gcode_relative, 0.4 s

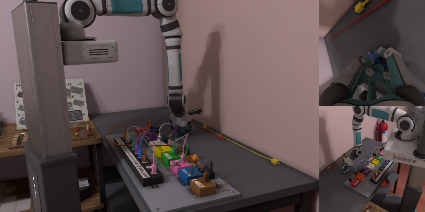R 583 56 27, 50 47 -73, -83 3 -55, 20, tips 0 11 131, 20 -7 147, -14 -19 85, -12 17 146, 15 8 111. Base. Camera -326 -1103 445, 54 82 -19, 83 -56 -4

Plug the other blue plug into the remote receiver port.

G91 G1 X1.9 Y3.2 Z-8.6 A0.2 B-0.3 C-0.2 S23.8
